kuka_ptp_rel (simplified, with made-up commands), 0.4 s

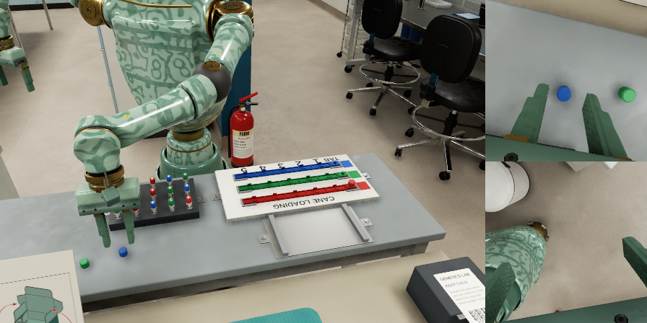R joints 14 124 -26 130 -91 64 -171, 320 -431 966, 0 0 -100, 0 -100 0, 110. L joints 89 19 -80 43 96 -97 -91, 691 255 899, 18 14 -97, 57 -82 -1, 36. Torso joints 291. Base. Camera 1077 692 1457, -75 -32 -57, -39 92 0

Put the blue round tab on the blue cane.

R: PTP_REL {A1 0.03, A2 -0.01, A3 -0.06, A4 -0.02, A5 0.01, A6 -0.02, A7 -0.05}
L: PTP_REL {A1 -2.28, A2 -0.43, A3 0.01, A4 -1.01, A5 -2.10, A6 3.44, A7 -1.50}
